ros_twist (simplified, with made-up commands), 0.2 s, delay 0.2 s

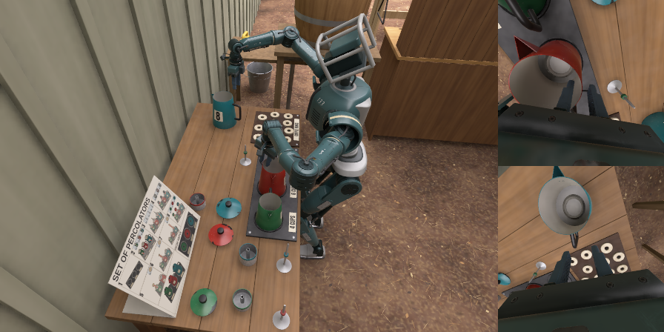R 538 -252 249, 0 5 -100, -27 -96 -5, 39. L 339 213 147, 9 -5 -99, 82 -57 11, 26. Base. Camera 299 1164 1103, 8 -69 -72, -99 -12 0

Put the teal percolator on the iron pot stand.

right_twist: {linear: {x: 0.175, y: 0.082, z: -0.074}, angular: {x: 0.08, y: -0.02, z: -0.42}}
right_gripper: {position: 0.036}
left_twist: {linear: {x: -0.003, y: 0.173, z: 0.113}, angular: {x: 0.05, y: 0.06, z: 0.00}}
left_gripper: {position: 0.026}
cmd_vel: {linear: {x: 0.000, y: 0.000}, angular: {z: 0.00}}
